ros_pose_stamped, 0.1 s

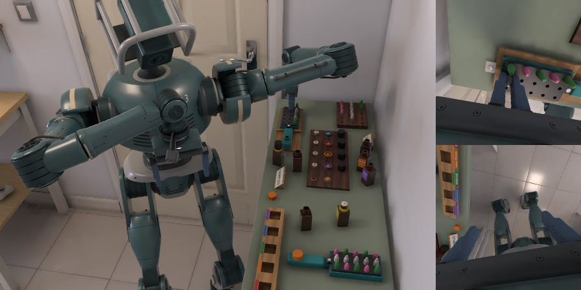R 288 18 242, 0 0 -100, 0 -100 0, 110. L -199 500 49, -1 2 -100, 90 -44 -2, 10. Base. Camera 1097 -28 952, -78 14 -61, 23 97 -7
right_pose: {position: {x: 0.2884, y: 0.0182, z: 0.2417}, orientation: {x: -1.000, y: 0.000, z: 0.001, w: 0.001}}
right_gripper: {position: 0.1100}
left_pose: {position: {x: -0.1987, y: 0.4999, z: 0.0487}, orientation: {x: -0.848, y: -0.530, z: 0.001, w: 0.010}}
left_gripper: {position: 0.0100}
base: {forward: 0.0000, left: 0.0000, turn_left: 0.000}

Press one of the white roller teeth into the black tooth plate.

right_pose: {position: {x: 0.2876, y: 0.0196, z: 0.2419}, orientation: {x: -1.000, y: 0.000, z: 0.000, w: 0.000}}
left_pose: {position: {x: -0.1986, y: 0.4999, z: 0.0343}, orientation: {x: -0.847, y: -0.531, z: 0.001, w: 0.007}}
left_gripper: {position: 0.0061}
base: {forward: 0.0000, left: -0.0002, turn_left: 0.000}
